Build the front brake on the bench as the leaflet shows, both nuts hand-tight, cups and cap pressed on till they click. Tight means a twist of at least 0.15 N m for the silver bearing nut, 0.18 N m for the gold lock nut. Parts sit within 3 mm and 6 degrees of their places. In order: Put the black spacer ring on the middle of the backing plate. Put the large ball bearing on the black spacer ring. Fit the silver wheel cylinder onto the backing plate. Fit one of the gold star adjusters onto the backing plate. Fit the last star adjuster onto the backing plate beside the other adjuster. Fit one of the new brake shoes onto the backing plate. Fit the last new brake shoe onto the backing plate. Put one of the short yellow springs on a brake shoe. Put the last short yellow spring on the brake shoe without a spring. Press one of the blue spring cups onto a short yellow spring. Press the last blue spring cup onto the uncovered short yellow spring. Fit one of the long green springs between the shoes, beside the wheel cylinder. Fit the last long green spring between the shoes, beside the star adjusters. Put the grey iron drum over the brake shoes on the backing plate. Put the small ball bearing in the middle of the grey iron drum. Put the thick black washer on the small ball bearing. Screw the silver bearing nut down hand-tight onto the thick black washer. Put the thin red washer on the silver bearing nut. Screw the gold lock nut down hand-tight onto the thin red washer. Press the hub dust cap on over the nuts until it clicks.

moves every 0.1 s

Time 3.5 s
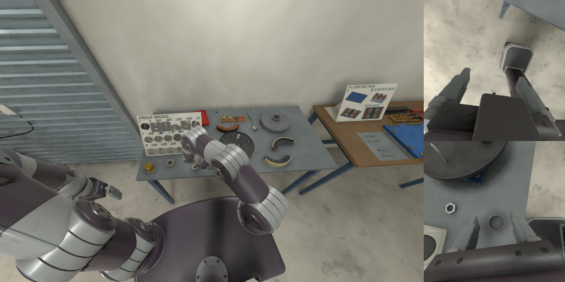C554 R500715355552582523540500408062e487602323 L393650283500600500597500523094e425534260

R503528501
R503523500 L502499500
R502511500
R501503499501500500500
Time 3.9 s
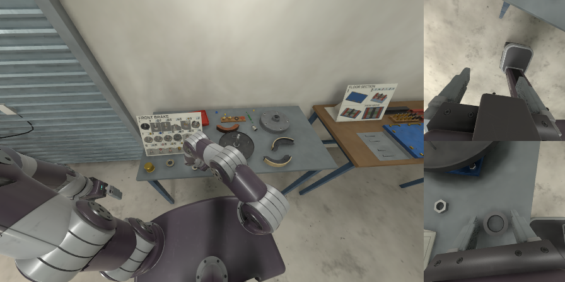C554 R501723355553582523540500408062e487611323 L394650283500600500597500523094e425534260

hold
hold
R501500500500500500470
hold
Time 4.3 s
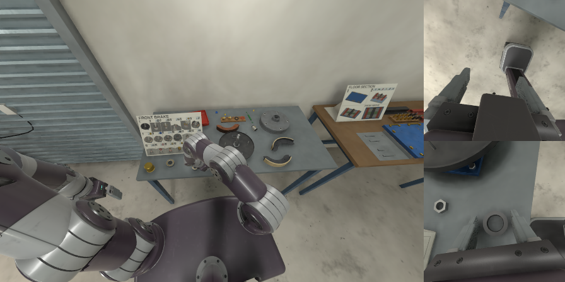C554 R501723355553582523540500408049e487611323 L394650283500600500597500523094e425534260

hold
hold
R501498499
R501493499
R501485499
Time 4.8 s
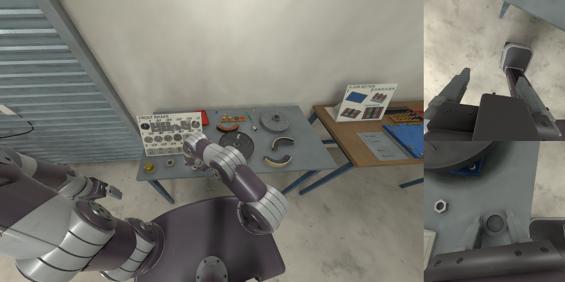C554 R501723355553582523540500408046e487610323 L394650283500600500597500523094e425534260

R501474499
R502468499
R502477499
R502491499
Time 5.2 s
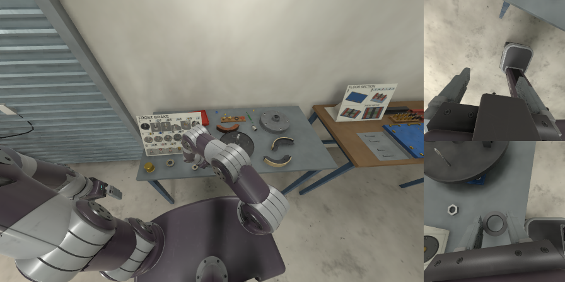C554 R501712355553582523540501408046e488600323 L394650283500600500597500523094e425534260

hold
hold
R509484506
R518467512
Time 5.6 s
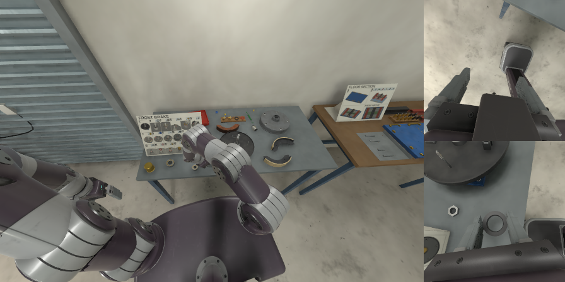C554 R502710356553582523540500408046e489598323 L394650283500600500597500523094e425534260

R525456517
R528453519
R528452520
R527452519
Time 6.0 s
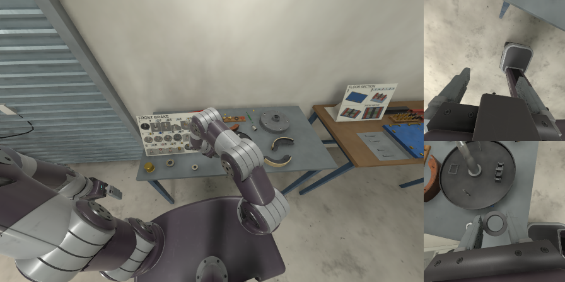C554 R512691364552582523540501408046e498581325 L394650283500600500597500523094e425534260

R529454520499500500500
R533458523
R539468528
R543480531500501499500
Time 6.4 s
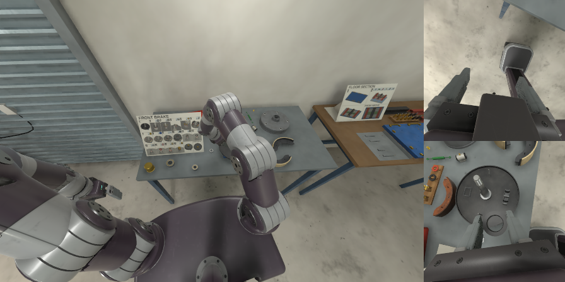C554 R525675374551583522540500409046e511569327 L394650283500600500597500523094e425534260

R545493534
R545504534
R540509530
R531509524
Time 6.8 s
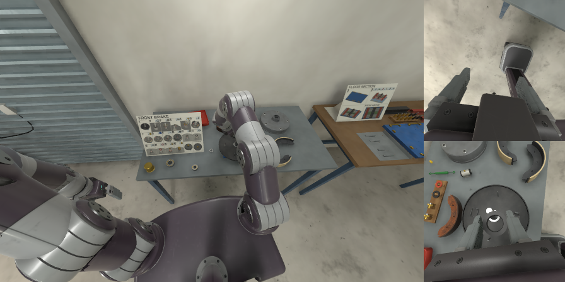C554 R542676387552583521540499408046e522572333 L393649283500600500597500523094e425534259

R519505514
R508502505
hold
R500499499
